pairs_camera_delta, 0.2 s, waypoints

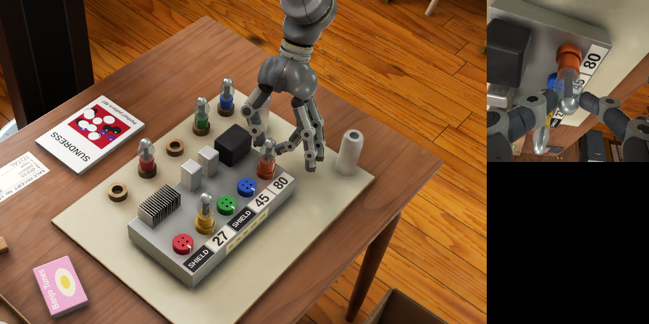R 54 -42 1334, -23 88 42, 91 35 -23, 21, tips 0 -23 175, 30 95 176, 0 22 177, -30 95 177. Camera 1131, 7 -65 -75

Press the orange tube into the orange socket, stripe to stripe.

position x=-1 y=+7 z=+9 grip=-14 thumb thumb_x=+0 thumb_y=+26 thumb_z=-12 index index_x=+0 index_y=+0 index_z=+0 middle middle_x=+0 middle_y=-42 middle_z=-22
